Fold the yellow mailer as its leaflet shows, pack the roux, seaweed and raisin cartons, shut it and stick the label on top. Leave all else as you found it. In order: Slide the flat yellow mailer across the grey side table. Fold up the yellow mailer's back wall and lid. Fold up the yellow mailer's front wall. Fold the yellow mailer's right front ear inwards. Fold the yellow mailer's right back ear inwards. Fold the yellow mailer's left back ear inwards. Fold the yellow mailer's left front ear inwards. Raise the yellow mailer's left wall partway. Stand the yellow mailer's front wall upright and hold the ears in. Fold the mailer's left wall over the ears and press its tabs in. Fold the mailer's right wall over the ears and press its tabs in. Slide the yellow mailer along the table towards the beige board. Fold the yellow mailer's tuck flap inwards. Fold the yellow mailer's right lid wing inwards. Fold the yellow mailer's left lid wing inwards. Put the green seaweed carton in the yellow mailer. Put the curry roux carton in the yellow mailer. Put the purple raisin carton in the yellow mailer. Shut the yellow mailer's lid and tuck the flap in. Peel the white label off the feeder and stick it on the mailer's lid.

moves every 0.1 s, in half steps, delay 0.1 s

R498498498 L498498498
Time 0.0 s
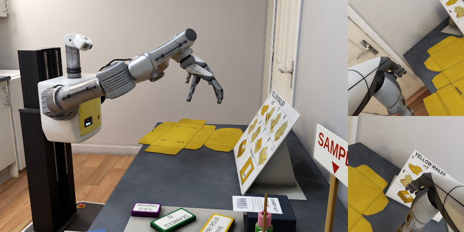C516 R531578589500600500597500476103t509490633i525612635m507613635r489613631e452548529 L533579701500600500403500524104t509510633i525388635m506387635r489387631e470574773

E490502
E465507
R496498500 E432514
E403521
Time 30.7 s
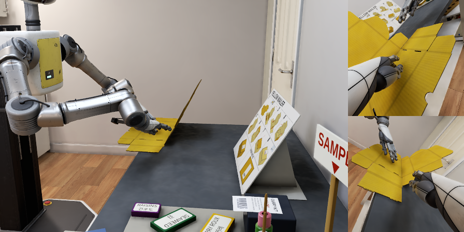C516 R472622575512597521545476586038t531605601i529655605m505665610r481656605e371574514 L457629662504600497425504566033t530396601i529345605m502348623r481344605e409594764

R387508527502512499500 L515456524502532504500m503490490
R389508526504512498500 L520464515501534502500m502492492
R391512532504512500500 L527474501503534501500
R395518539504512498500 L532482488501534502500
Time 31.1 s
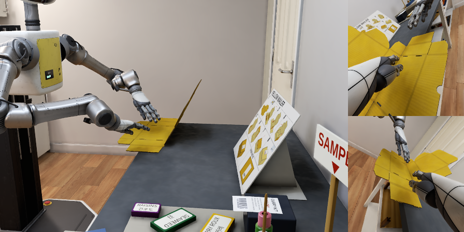C516 R447624581515597521553474580038t531605601i529655605m505665610r481656605e348572508 L461621666502600498443502582038t530395601i529345605m505335611r481344605e417580770

R403526548505512498500 L537486479501534502500
R411532560507510497500e409570537 L538488476500534500500
R416538567508508494500 L537490474500534500500
R418540570507508492500 L537492475501534502500
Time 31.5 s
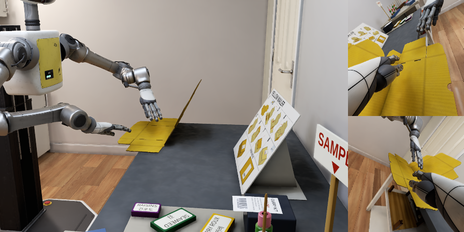C516 R427630592519595524559469574038t531605601i529655605m505665610r481656605e327585515 L469618661501600499467501594039t530395601i529345605m505334610r481344605e427570765

R422542571506508495500 L539490474500534500500
R430544574505508496500 L539490474500534500500
R450550578505506496500 L536490473500534500500
R471558581503504497500 L535490475500532500500
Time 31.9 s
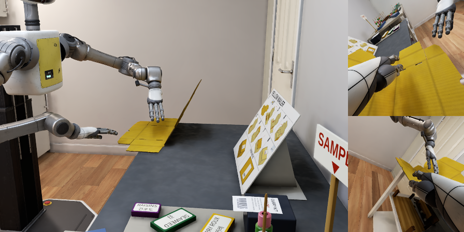C516 R413638605524593527562464569038t531605601i529655605m505665610r481656605e312598529 L476617656500600500489500599039t530395601i529345605m505334610r481344605e434565759

R488566585 L521492484500520500500e524480467
R498564582 L506496495
R502538552
R499512518
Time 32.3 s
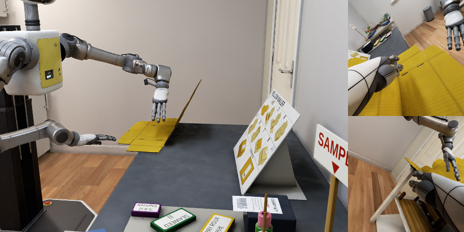C516 R410653625526593527563462568038t531605601i529655605m505665610r481656605e306613551 L481615652500600500505500600039t530395601i529345605m505334610r481344605e440561752

R498500501
hold
hold
hold
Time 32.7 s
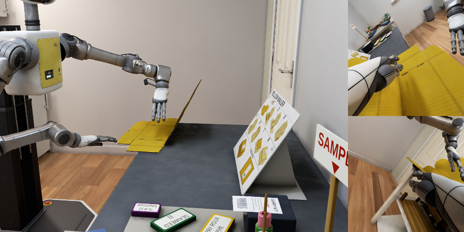C516 R410653626526593527563462568038t531605601i529655605m505665610r481656605e306613551 L481615652500600500504500600039t530395601i529345605m505334610r481344605e440561752

hold
L497500503
hold
hold
hold
